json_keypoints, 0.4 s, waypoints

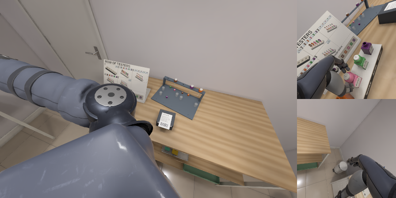R 351 -438 525, 0 0 -100, 100 0 0, 96, tips 15 -12 123, 21 106 124, 4 106 125, -13 107 122, -28 104 102. L 39 640 116, 0 -1 -100, -96 -29 0, 38, tips 15 -20 124, 24 -72 126, 6 -73 125, -10 -41 66, -22 -40 59. Base. Head 63 51. Camera 85 67 725, 29 56 -77, 89 -46 0
{"right": {"points": [351.4, -437.9, 645.0, 293.4, -437.8, 525.0, 409.4, -437.8, 525.0], "thumb": [14.9, -12.0, 123.1], "index": [21.1, 105.7, 124.2], "middle": [3.9, 106.3, 125.3], "ring": [-12.6, 106.7, 121.6], "little": [-28.2, 104.4, 102.2]}, "left": {"points": [38.3, 641.0, 235.8, 11.1, 631.8, 115.7, 66.3, 648.4, 115.8], "thumb": [15.2, -20.2, 124.5], "index": [23.8, -72.4, 125.9], "middle": [6.5, -73.1, 125.3], "ring": [-9.6, -40.7, 66.2], "little": [-21.6, -39.5, 59.2]}, "base": [0.0, 0.0, 0.000], "head": [1.094, 0.886]}

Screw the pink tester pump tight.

{"right": {"points": [351.6, -436.9, 645.4, 293.6, -436.8, 525.4, 409.6, -436.8, 525.4]}, "left": {"points": [38.2, 641.0, 235.2, 13.3, 633.5, 115.2, 63.1, 648.4, 115.2], "thumb": [15.2, -25.2, 124.5], "index": [23.8, -66.4, 125.9], "middle": [6.5, -69.1, 125.3], "ring": [-9.7, -40.7, 65.8], "little": [-21.4, -39.5, 58.9]}, "base": [0.1, 0.0, 0.000], "head": [1.092, 0.885]}
